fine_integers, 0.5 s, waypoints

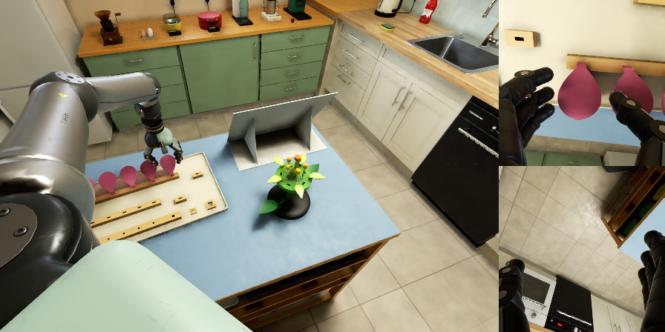R 463 -375 542, 0 0 -100, 0 100 0, 126, tips 0 -75 145, 23 74 147, 0 74 147, -23 74 147. L 482 664 102, -1 0 -100, -85 53 1, 61, tips 0 40 145, 23 -39 147, 0 -39 146, -23 -39 147. Base. Head 34 48. Camera 120 45 776, 56 37 -74, 55 -83 0
46319,-37473,54161,0,-31401,-2,12610,0,-7531,14509,2303,7363,14674,0,7363,14674,-2303,7363,14674,48173,66362,10217,15110,-27413,-61,6120,0,4022,14482,2303,-3891,14683,0,-3869,14649,-2303,-3877,14650,0,0,0,5851,8334

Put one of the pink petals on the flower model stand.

46425,-37480,54121,0,-31407,-15,12610,0,-7528,14510,2303,7360,14675,0,7360,14675,-2303,7360,14675,48754,66098,6646,14897,-27034,-1232,6247,0,4073,14506,2303,-3925,14686,0,-3944,14677,-2303,-3914,14672,3,3,-5,5867,8333
